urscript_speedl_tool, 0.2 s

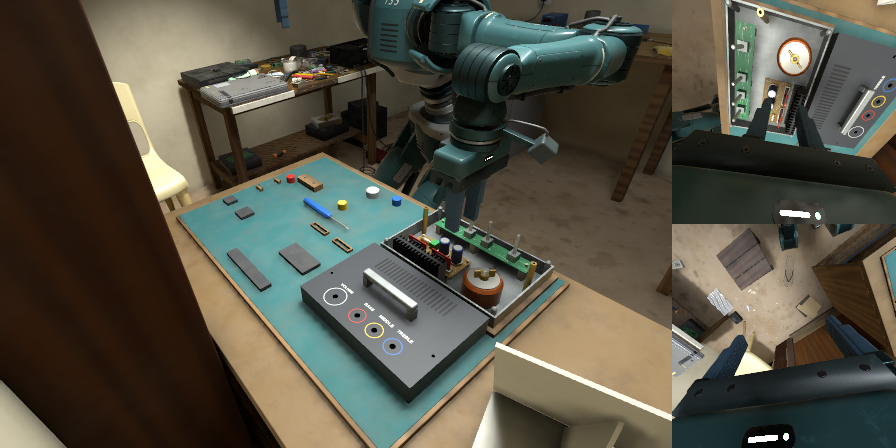R -167 171 1270, 0 100 0, 24 0 -97, 110. L 168 344 482, -1 100 1, -79 0 -62, 34. Base. Camera 477, -4 58 81, 100 6 0

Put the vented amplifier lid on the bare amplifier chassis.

speedl(in_tool([0.000, 0.000, 0.000, 0.00, 0.00, 0.00]), a=5) # right
rq_move(0) # right
speedl(in_tool([-0.021, 0.260, 0.008, 0.00, 0.00, 0.00]), a=5) # left
rq_move(176) # left
set_base([0.000, 0.000, 0.00])
